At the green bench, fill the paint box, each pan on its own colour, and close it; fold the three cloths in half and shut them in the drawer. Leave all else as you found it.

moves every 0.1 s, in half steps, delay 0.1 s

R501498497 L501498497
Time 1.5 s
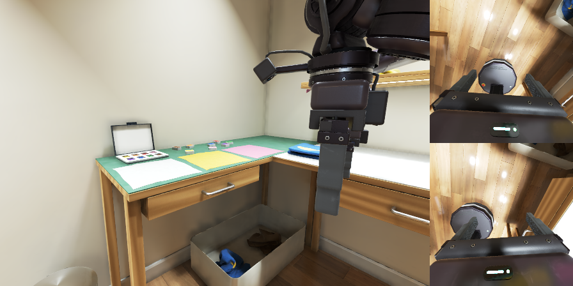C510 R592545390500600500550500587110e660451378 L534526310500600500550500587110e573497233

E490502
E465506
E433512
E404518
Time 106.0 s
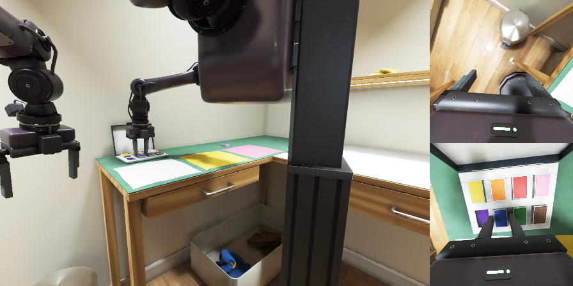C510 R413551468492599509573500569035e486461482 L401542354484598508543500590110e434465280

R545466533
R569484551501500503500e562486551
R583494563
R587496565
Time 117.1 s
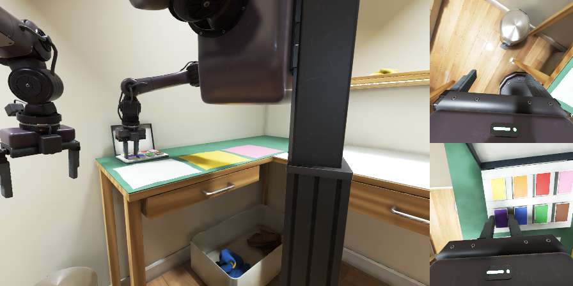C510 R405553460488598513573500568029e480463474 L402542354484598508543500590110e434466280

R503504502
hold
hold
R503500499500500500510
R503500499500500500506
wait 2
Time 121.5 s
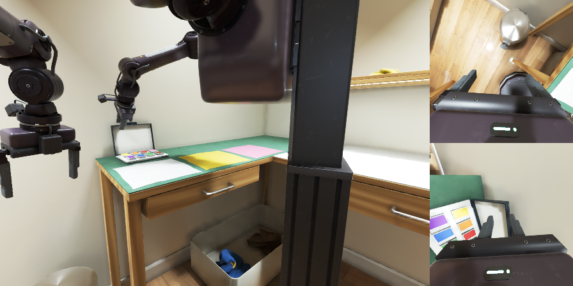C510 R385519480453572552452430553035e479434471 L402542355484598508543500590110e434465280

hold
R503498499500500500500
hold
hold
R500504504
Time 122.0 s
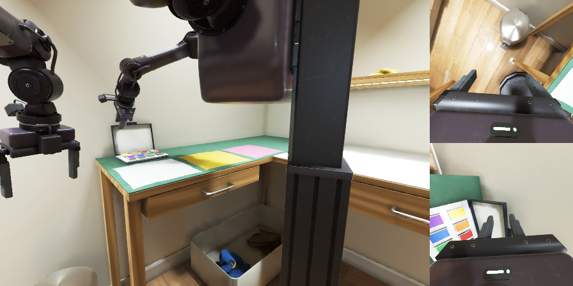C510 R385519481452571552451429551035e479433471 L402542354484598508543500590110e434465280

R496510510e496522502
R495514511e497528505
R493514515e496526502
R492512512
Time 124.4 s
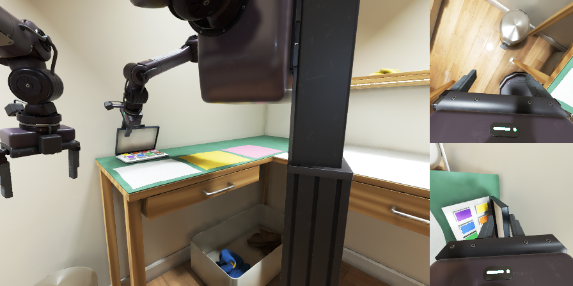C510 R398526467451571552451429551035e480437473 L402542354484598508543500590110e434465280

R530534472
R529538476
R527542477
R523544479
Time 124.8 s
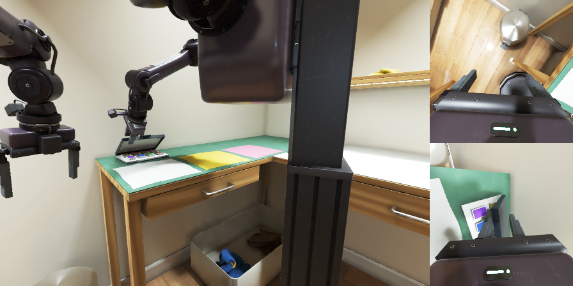C510 R404534461452571552451429551035e478442471 L402542354484598508543500590110e434465280

R518546483e489526484
R516546486498500499500
R514542490497500498500
R509530496494500494500
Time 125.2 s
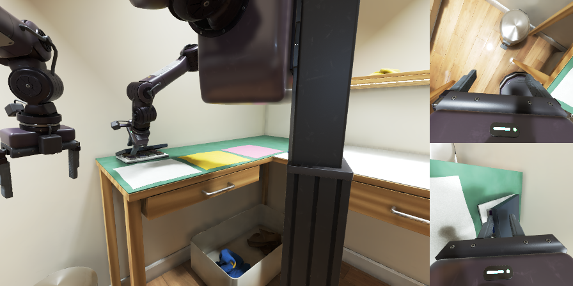C510 R408544457452571551451430552035e475448469 L402542354484598508543500590110e434466280

R506518499491498492500
R504512500488500490500
R506510499487500487500
R506508494484500485500
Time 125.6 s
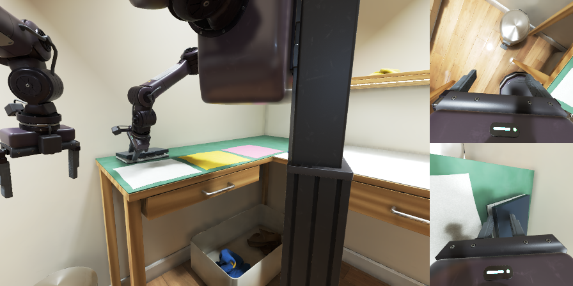C510 R409550456456577547447436556035e476450470 L402542354484598508543500590110e434466280

R507506493482500484500
R508506495482500484500
R508506495482500484500e503500507
R506506499485500486500e499500502
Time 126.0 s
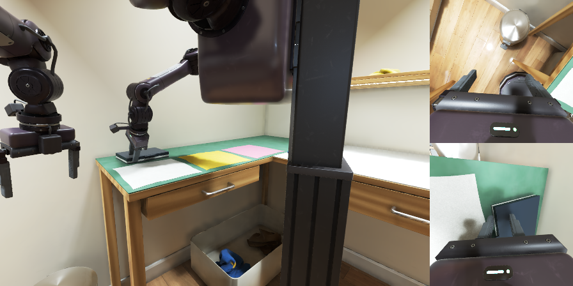C510 R410552454466587536440451563035e478450473 L402542354484598508543500590110e434466280

R503504499488500490500
R504506500493500493500
hold
hold
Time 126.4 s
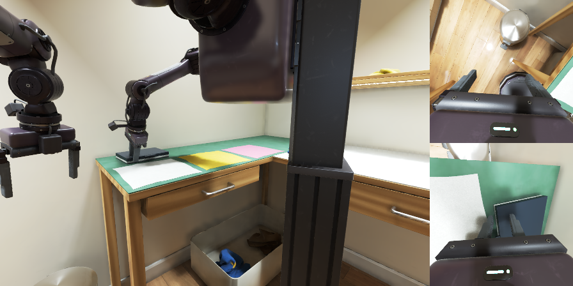C510 R410552454474592528437461567036e479450474 L402542354484598508543500590110e434465280

R506494499498500499500
R509480496
R513460494
R523450493
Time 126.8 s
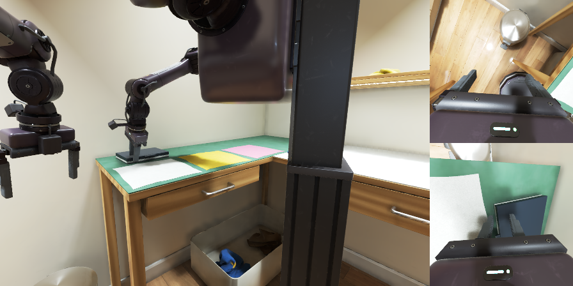C510 R411550454474593527436462567035e479448474 L401543355484598508543500590110e434465280

R546456503498500499500
R569468515496502495500e537474538
R584478525495502497500e549474546
R595486530496502495500e563486554
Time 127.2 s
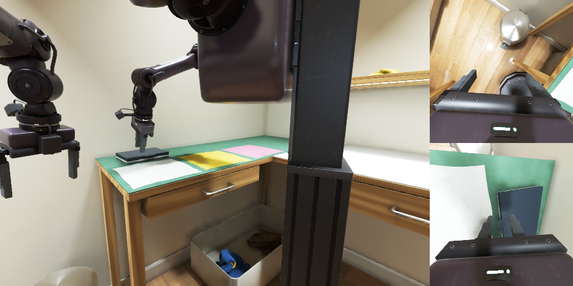C510 R420541454476593526436464568035e485442481 L402542354484598508543500590110e434465280

R601490531494502494500e570492554
R601490531494502494500
R602488529494502494500
R600488528494502494500
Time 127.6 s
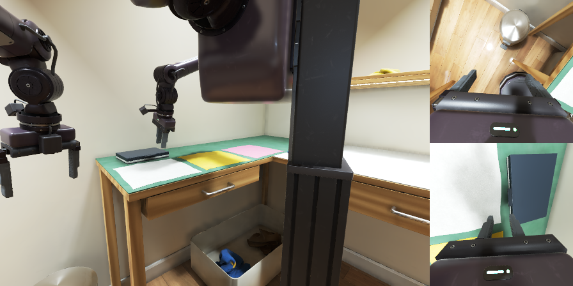C510 R441539461479595523436469570035e501439493 L402542355484598508543500590110e434465280

R601490531496502495500
R600490533496502495500
R598488532494504494500e606506523
R599488530494504494500e616510515
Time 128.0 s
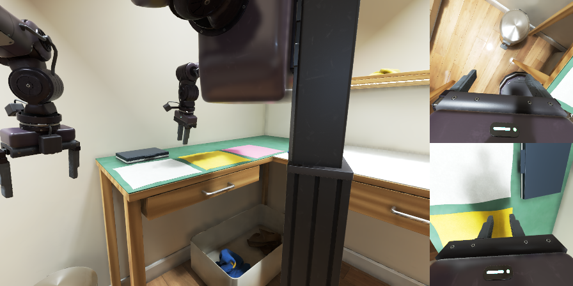C510 R463536467483597519436474572035e523440502 L402542355484598508543500590110e434465280

R596488528494502494500
R593490526496502495500
R579492522496502495500
R564494519
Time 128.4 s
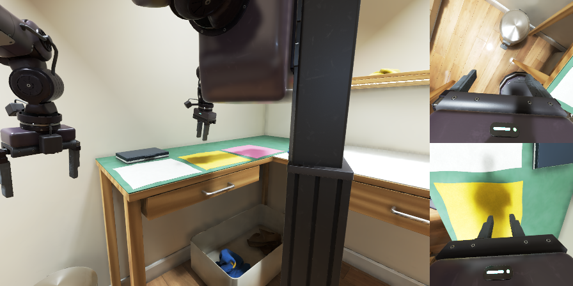C510 R484534474487598515437480575035e551445503 L402542355484598508543500590110e434465280

R548494514499502497500
R532496509499502497500
R517498504
R506498502
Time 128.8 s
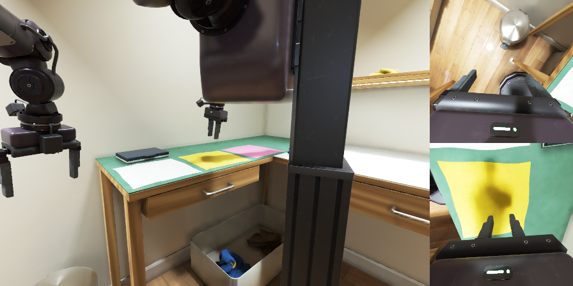C510 R495533477489598514437482576035e567452498 L402542355484598508543500590110e434465280

R502498501500500500500
hold
hold
E500503
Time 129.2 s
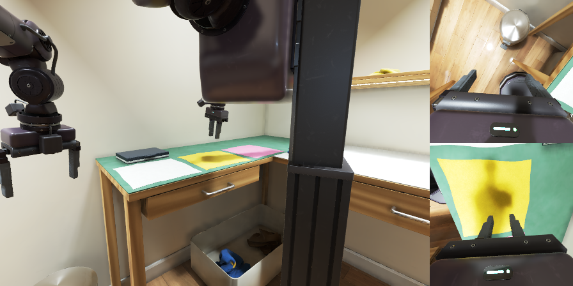C510 R496532477489598514437482576035e569453498 L402542355484598508543500590110e434465280

E507519
E517545
E527569
E529576
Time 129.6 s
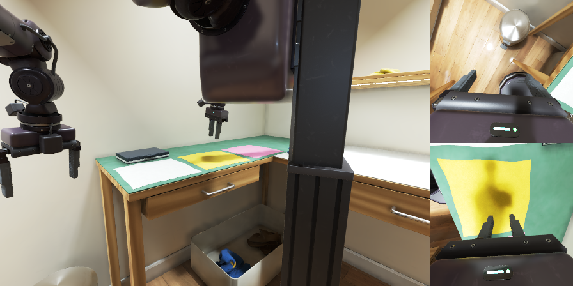C510 R496532477489598514437482576035e568453498 L402542355484598508543500590110e434465280

E523560
hold
hold
hold
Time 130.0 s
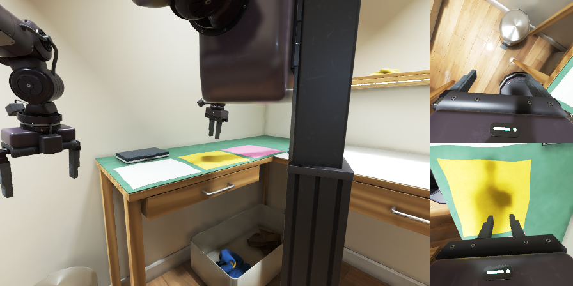C510 R496532477489598514437482576035e568453498 L402542355484598508543500590110e434465280

hold
hold
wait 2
B498500495
B492499484
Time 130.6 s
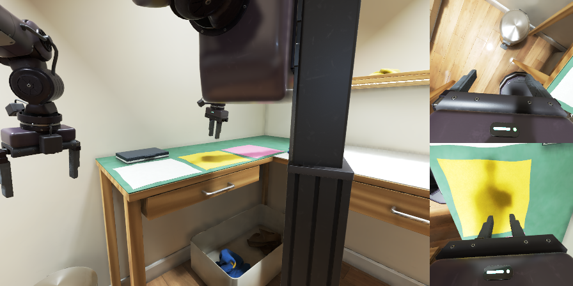C510 R496532477489598514437482576035e568453498 L402542355484598508544500590110e434465280

R504498498 B483498468
B475498454
B470498442
B466497435
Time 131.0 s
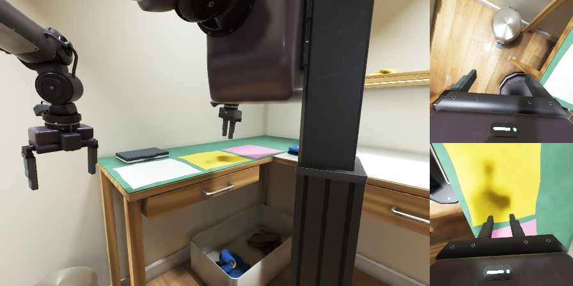C510 R516532477491598515446483582035e586453491 L408542366485598509553500585110e432465286

B465497432
B466498434
B468498438
B473498447
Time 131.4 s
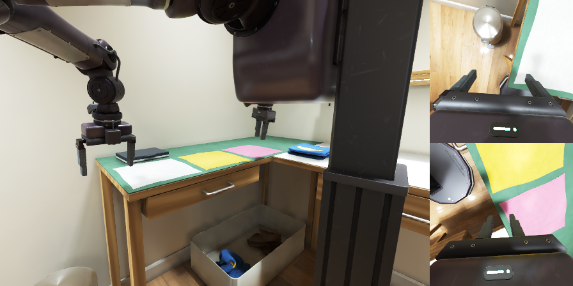C510 R552532472494598516464482592035e624453471 L425542385487598512570500572110e431465302

B479498459
B487499474
B495500490
hold
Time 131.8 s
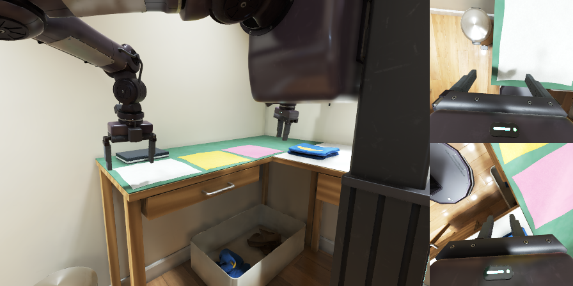C510 R571532466495598517474482595035e645452455 L435542393488598513577500564110e432466313

hold
hold
hold
hold
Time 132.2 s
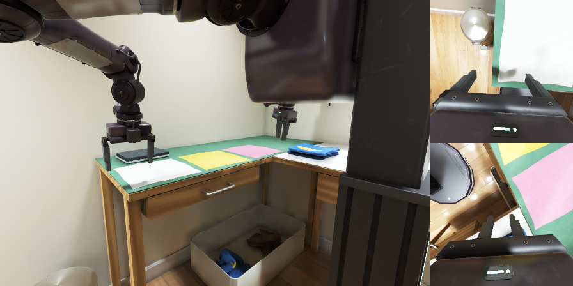C510 R570532466496598517474483595035e645453455 L433542394489598513577500564110e432465312

hold
hold
hold
hold
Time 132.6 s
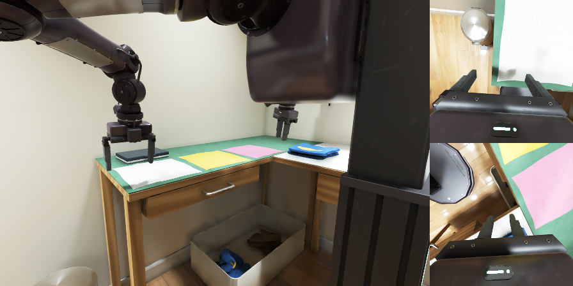C510 R570532466496598517474482595035e645453454 L434542393489598513577500564110e432465312

E502498
E517486
E541467
E560452
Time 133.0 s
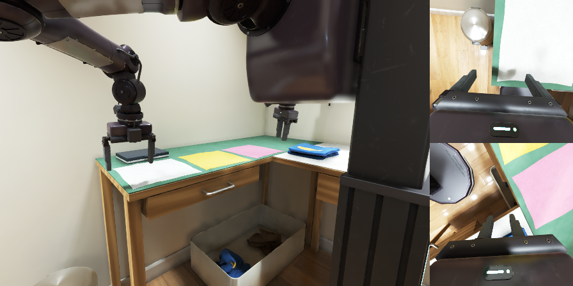C510 R570532466496598517474482595035e645453454 L434542393489598513577500564110e432465312

E560452
E540468
hold
hold
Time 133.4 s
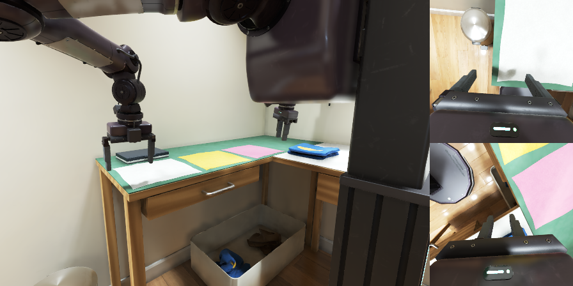C510 R570532466496598517474482595035e645453454 L434542393489598513577500564110e432465312

hold
hold
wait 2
R494502494499498502494 L500498500500504500460
R487506487501496503500 L499498502500510500460
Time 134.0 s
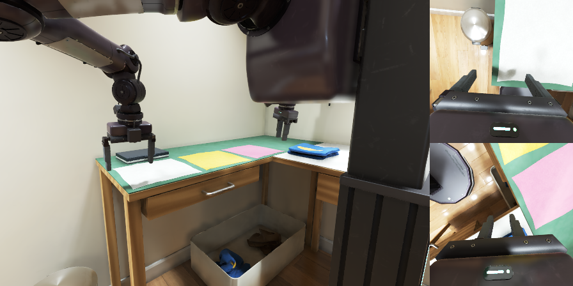C510 R570532466496598517474482595035e645453454 L434542393489598513577500564110e432465312

R480508483500494504500 L499498506497516501460e494490513
R471510478499492506500 L496498510497520501500e492482516
R463516472499490506497 L495498511497524501460e493482519
R459518468497488508500 L497500512497530501467e494486517
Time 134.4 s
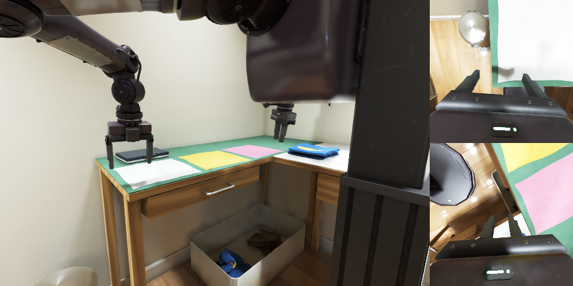C510 R565534463492598516470482594029e642451457 L433542395490599513584501555089e431463314

R454520464496488510500 L494498513497532501500e495488520
R450520462498488511500e459496531 L494496513496534500500e494490525
R450520462498486511500e458504530 L495498516496534500500e494490525
R450520462496486510500e459510529 L496498514496534500500e493488526
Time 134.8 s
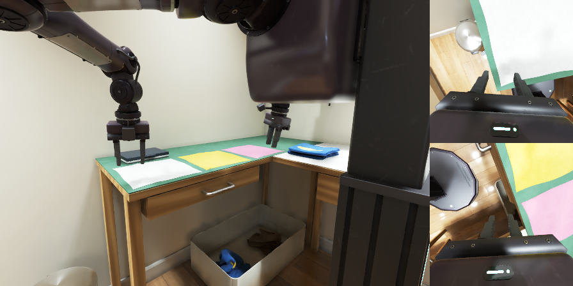C510 R555539455484598514463481591028e634449464 L432542398493599512594503533056e430460318

R452520463498486511500 L496498514494534501500e495492527
R452520463498486511500 L494498513496534502500e497496528
R452520463498486511500 L496498514497534501500
R451520461496486510500 L494498513496534500500e497490528
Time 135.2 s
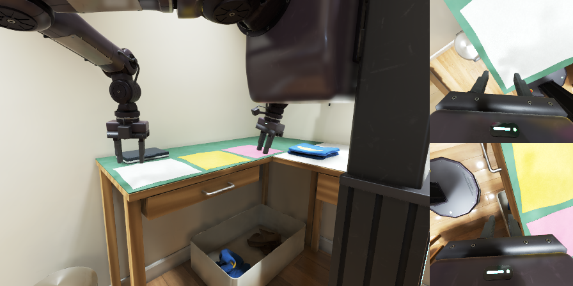C510 R544544447476597510455480587028e624451471 L431542402496599510600504507056e429458323

R451520461496486510500 L493496515496534500500e497486528
R452520463498486511500 L495496516497534501500e497486531
R452520463498488511500 L496498514496534502500e498484534
R452518463498488511500 L494496513496534502500e498480534
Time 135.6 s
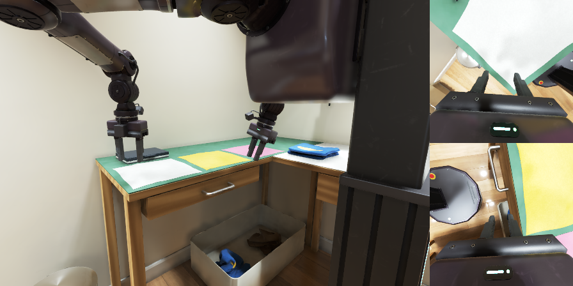C510 R533549439468595505447478582028e612454475 L429542405499600508598503480056e428456328

R452518463496486510500 L496498514496534500500e500486535
R452520463496486510500 L495498516496534500500e503494530
R454524464499488509500 L494498513497534501500e501486529
R458528469500492507500 L494498513497534501500e503480533
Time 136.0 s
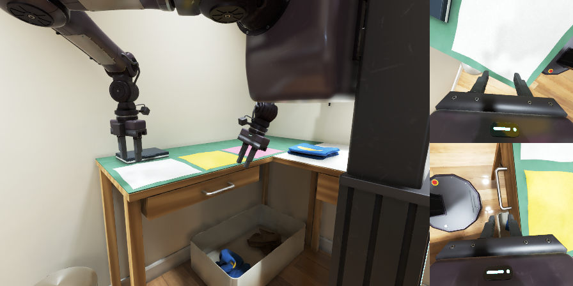C510 R522554431462592499441476577028e601458478 L427541409500600505589502455056e428453335

R463532477499494506500 L494496513496534502500e505476538
R466538483 L497496512494532501500e505476538
R474536489 L497496512497526501500e504482528
R480530490 L496498510497522501500
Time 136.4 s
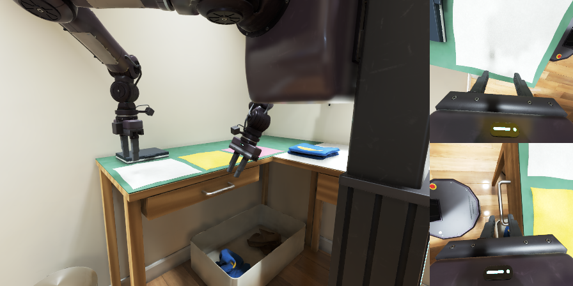C510 R512561426458591497438474574028e590465478 L426541412500600502574501433056e428447341

R486522492 L499498506497516501500
R490514494 L500498504500510500500
R495506497 L502498501500506500500
hold
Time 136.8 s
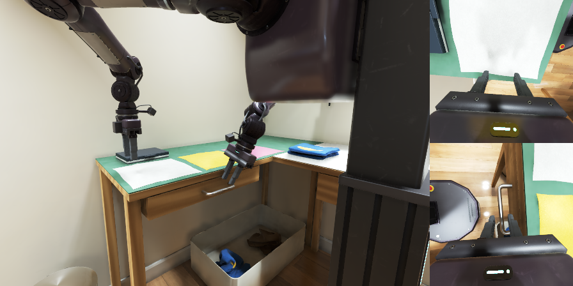C510 R509567424458591497438474574028e585468477 L425541414500600500565500424056e429446344

hold
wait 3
L504496498
hold
hold
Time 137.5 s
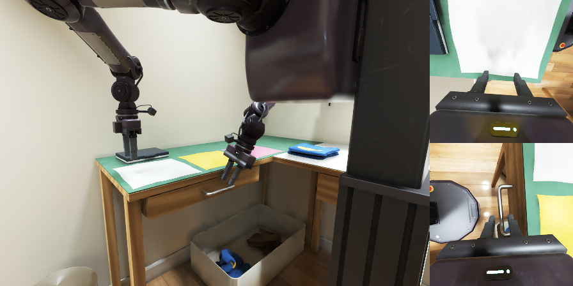C510 R508567424458591497438474574028e585469477 L425541414500600500564500423056e429446345

hold
R498506499
R495514497
R492522497
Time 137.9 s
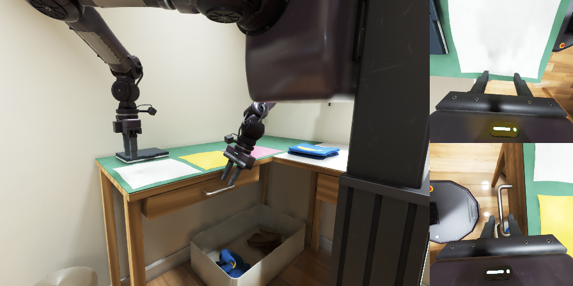C510 R508568424458591497438474574028e584469477 L425541414500600500564500423056e429446344

R489526498
R489528495
R487526494
R490522496
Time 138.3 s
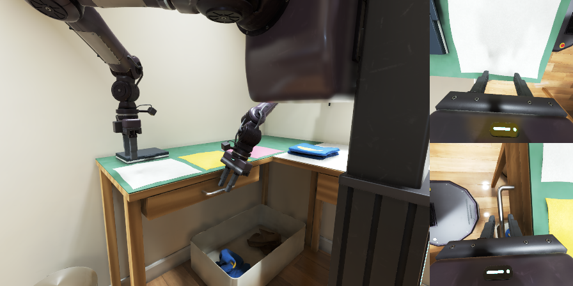C510 R505574424458591497438474574028e581473475 L425541414500600500564500423056e429446344

R494516499
hold
hold
hold
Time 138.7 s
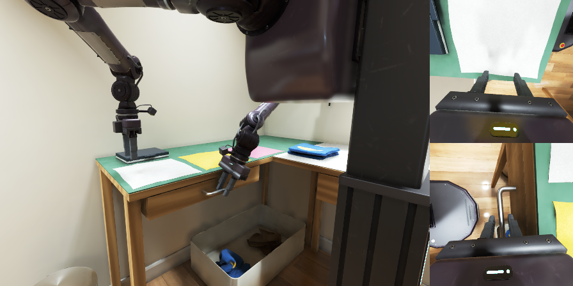C510 R504577423458591497438474574028e579475474 L425541414500600500564500423056e429446344

R501500498500500500496
hold
R503498499500500500496
R503498499
R502498501500500500496
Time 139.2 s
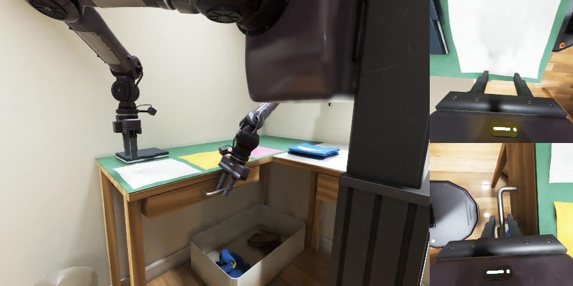C510 R504577423458591497438474574024e579475474 L425541414500600500564500423056e429446344

hold
R501500498500500500496
R501500498
R503498499500500500496
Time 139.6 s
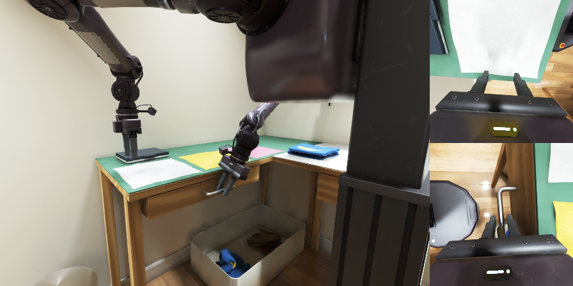C510 R504577423458591497438474574020e579475474 L425541414500600500564500423056e429446344

hold
R501500498500500500496
hold
R503498499500500500496
